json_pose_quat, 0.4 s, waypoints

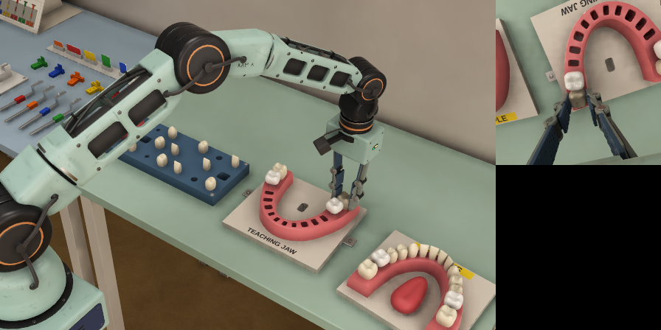R 632 -246 70, 0 0 -100, 8 100 0, 29. Base. Camera -326 -671 1002, 63 44 -64, 58 -81 1
{"arm": {"position": [0.632, -0.246, 0.070], "rotation": [0.000, 0.042, 0.999, 0.001], "gripper": 0.029}, "base": [0.000, 0.000, 0.000]}

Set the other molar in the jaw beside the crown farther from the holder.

{"arm": {"position": [0.632, -0.246, 0.068], "rotation": [-0.002, 0.042, 0.999, 0.004], "gripper": 0.044}}
